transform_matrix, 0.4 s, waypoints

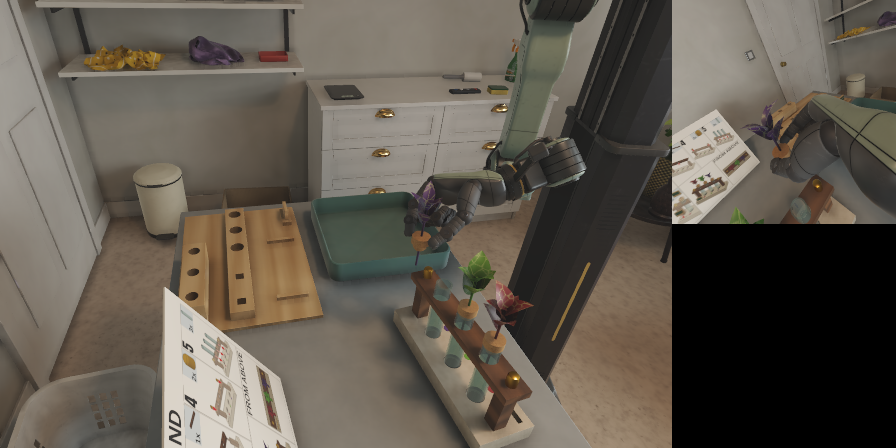R 336 364 252, 52 65 -56, 79 -62 1, 15, tips 20 31 149, 20 79 150, 8 52 82, -14 50 73. Base. Camera 459 975 671, 4 -83 -56, -100 -7 3
matrix: 0.334 0.786 0.519 0.336 0.446 -0.617 0.648 0.364 0.830 0.015 -0.557 0.252; gripper: 0.015; thumb: 0.020 0.031 0.149; index: 0.020 0.079 0.150; middle: 0.008 0.052 0.082; ring: -0.014 0.050 0.073
base: 0.000 0.000 0.000

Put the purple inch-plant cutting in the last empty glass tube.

matrix: 0.329 0.795 0.509 0.286 0.451 -0.606 0.655 0.381 0.830 0.014 -0.558 0.239; gripper: 0.000; thumb: 0.020 0.037 0.148; index: 0.021 0.073 0.149; middle: 0.008 0.053 0.081; ring: -0.014 0.050 0.072
